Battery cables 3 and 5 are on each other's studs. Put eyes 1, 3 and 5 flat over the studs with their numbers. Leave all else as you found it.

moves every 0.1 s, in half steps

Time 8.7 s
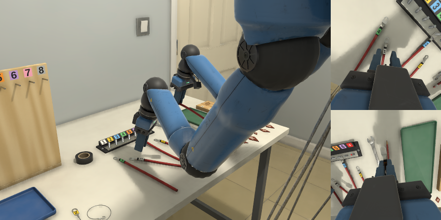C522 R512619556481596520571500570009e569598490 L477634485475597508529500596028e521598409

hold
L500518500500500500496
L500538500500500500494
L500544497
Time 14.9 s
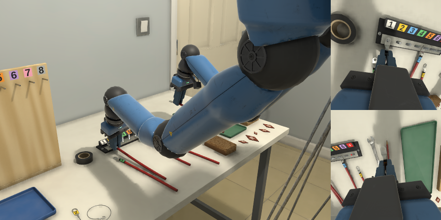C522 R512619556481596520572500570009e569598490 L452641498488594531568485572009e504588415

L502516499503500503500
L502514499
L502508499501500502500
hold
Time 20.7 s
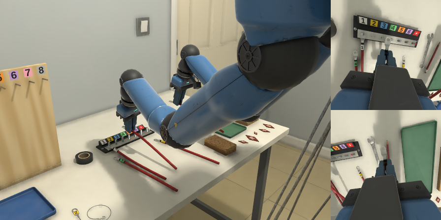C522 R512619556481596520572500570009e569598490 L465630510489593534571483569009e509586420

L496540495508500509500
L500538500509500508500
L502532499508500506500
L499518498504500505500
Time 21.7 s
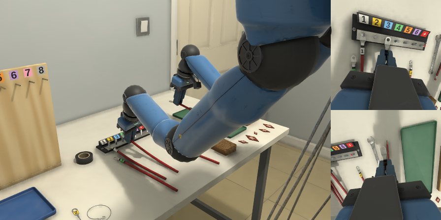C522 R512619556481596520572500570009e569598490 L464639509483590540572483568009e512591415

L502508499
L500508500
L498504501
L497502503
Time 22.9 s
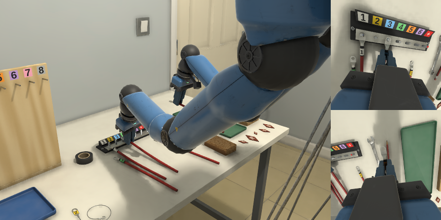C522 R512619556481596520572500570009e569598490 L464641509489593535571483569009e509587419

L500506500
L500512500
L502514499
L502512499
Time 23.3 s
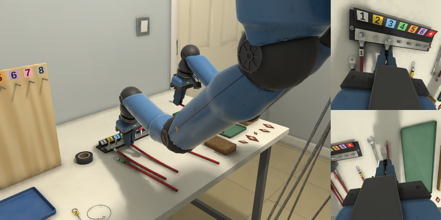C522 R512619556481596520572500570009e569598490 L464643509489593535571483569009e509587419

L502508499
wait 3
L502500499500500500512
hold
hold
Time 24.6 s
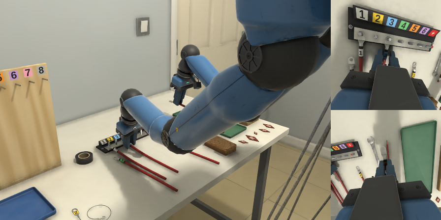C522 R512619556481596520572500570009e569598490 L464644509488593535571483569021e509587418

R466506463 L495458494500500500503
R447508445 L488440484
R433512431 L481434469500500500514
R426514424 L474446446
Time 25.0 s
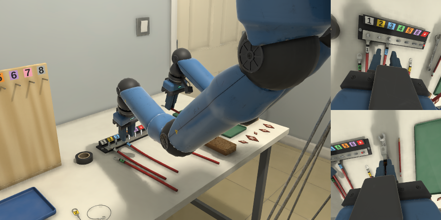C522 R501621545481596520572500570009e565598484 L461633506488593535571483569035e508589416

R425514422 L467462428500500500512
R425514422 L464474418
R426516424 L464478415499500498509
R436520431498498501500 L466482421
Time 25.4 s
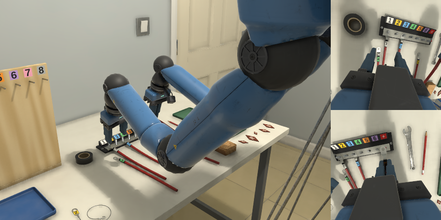C522 R484625529481596520572500570009e558597477 L454626489489593535571483569056e506595407

R448528442500498503500 L470484431498500501504
R466540463507500508500 L480490449
R483548483512500511500 L487492466
R495546494510498512500 L494496484
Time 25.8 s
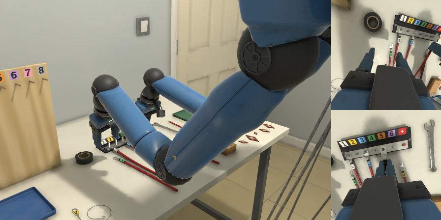C522 R476632520478595523571500570009e558599471 L449623478488593535571483568060e505598401

R502538499508500509500
R503522500504500505500 L500500500
hold
hold
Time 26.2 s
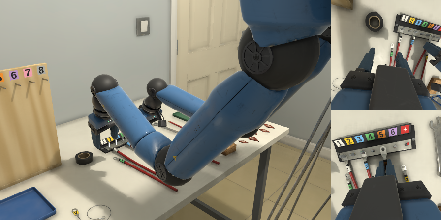C522 R476639520472592527571500571009e562602469 L448623476488593535571483569060e505598401

L500498500
hold
hold
hold
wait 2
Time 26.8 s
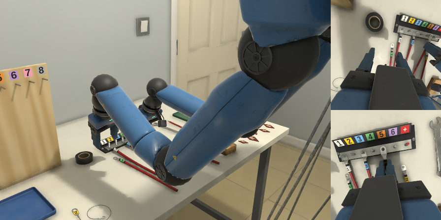C522 R476639520473592527571500571009e562602469 L448623476488593535571483569060e505598401

R500502500505502496500
R500506500508502493500
R500506500506500495500
R498504501 L500498500
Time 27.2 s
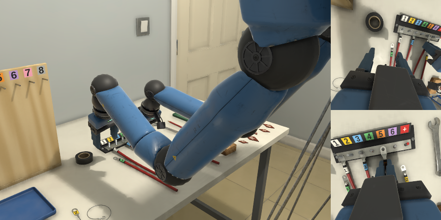C522 R476640520476592531571495570009e561602469 L448623476488593535571483569060e505598401

R497504503
R498502504
R497502503497500497500
R498500501495500494500
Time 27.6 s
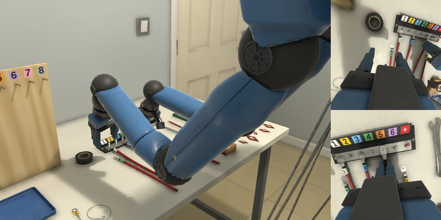C522 R475641520478593530571495570009e560601469 L448623476488593535571484569060e505598401

R500500500495500494500
R500500500493500495500 L500500500
R500500500495500497500
hold
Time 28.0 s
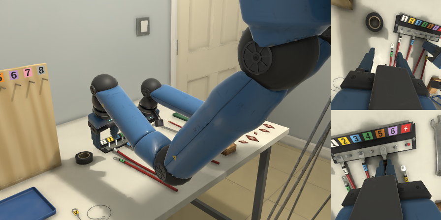C522 R475641520481595526571495570009e558599471 L448623477488593535571483569060e505598401

hold
R500506500
R500512500
R500514500
R500512500
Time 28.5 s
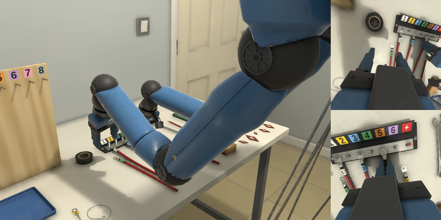C522 R475643520481595526571495570009e558599471 L448623476488593535571483569060e505598401

R500508500
R500502500499500498500
hold
hold
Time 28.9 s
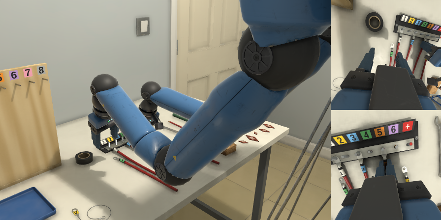C522 R475644520481595526571495570009e558599471 L448623476488593535571483569060e505598401

R500500500500500500512
hold
hold
hold
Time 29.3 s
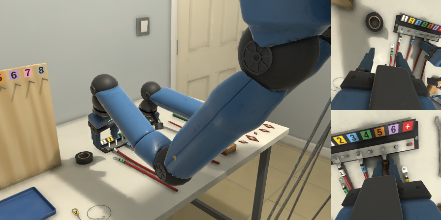C522 R475644520481595526571495570021e558599471 L448623476488593535571483569060e505598401

R500496500
R500478497
R500456497500500500507
R505432490
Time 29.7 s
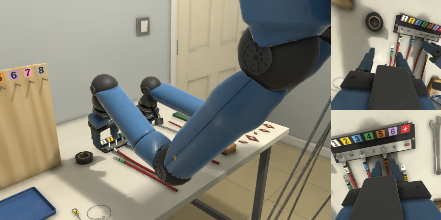C522 R475637520481595526571495570028e557599471 L448623477488593535571483569060e505598401

R514418483500500500523
R529422472
R540436463500500500518
R535454467
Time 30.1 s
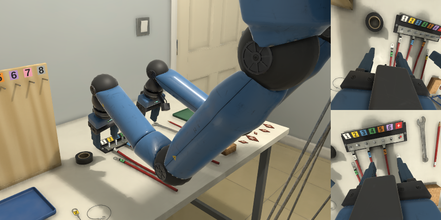C522 R481623514480595526571496570060e559600469 L448623476488593535571483569060e505598401

R526470478
R514488488
hold
R500500500
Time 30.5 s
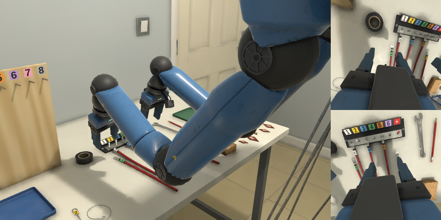C522 R484619511481595526571495570060e560601468 L448623476488593535571483569060e505598401

hold
hold
hold
hold
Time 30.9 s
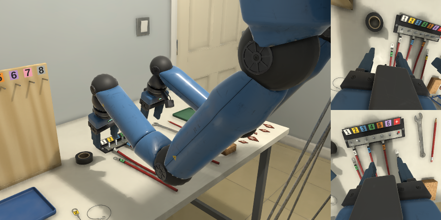C522 R484619511481595526571495570060e560601468 L448623476488593535571483569060e505598401

hold
hold
hold
hold
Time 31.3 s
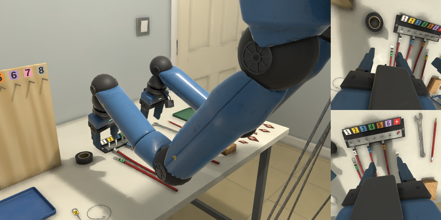C522 R484619511481595526571495570060e560601468 L448623477488593535571483569060e505598401

done
